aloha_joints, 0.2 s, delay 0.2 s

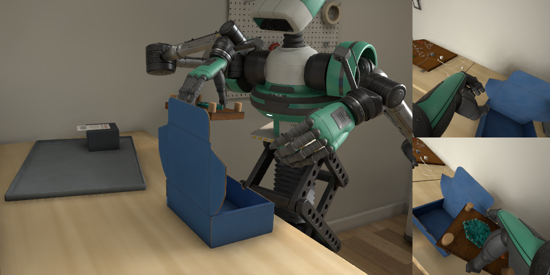R joints 102 29 -74 118 57 -100 86, 469 0 236, 11 6 -99, 99 -7 11, 96, tips 15 -17 120, 21 113 120, 4 112 123, -12 112 120, -28 104 102. L joints 30 50 4 107 74 -65 51, 570 278 221, 23 -78 -59, -96 -29 0, 30, tips 15 -25 125, 21 -69 125, 4 -69 125, -12 -70 122, -27 -72 109. Torso joints 233. Base. Camera 1221 654 430, -73 -63 -26, -66 75 1
[0.522, 0.878, 0.063, 1.869, 1.291, -1.139, 0.890, 0.31, 0.015, -0.025, 0.125, 0.021, -0.069, 0.125, 0.004, -0.069, 0.125, -0.012, -0.070, 0.122, -0.027, -0.072, 0.109, 1.773, 0.505, -1.299, 2.060, 0.995, -1.747, 1.504, 1.00, 0.015, -0.017, 0.120, 0.021, 0.113, 0.120, 0.004, 0.112, 0.123, -0.012, 0.112, 0.120, -0.028, 0.104, 0.102, 0.233, 0.000, 0.000, 0.000]

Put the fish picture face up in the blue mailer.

[0.521, 0.878, 0.065, 1.869, 1.292, -1.138, 0.888, 0.31, 0.015, -0.024, 0.125, 0.021, -0.069, 0.125, 0.004, -0.069, 0.125, -0.012, -0.070, 0.122, -0.027, -0.072, 0.109, 1.752, 0.493, -1.319, 2.076, 0.964, -1.731, 1.514, 1.00, 0.012, -0.006, 0.122, 0.021, 0.103, 0.124, 0.004, 0.104, 0.124, -0.012, 0.106, 0.122, -0.028, 0.105, 0.102, 0.233, 0.000, 0.000, 0.000]
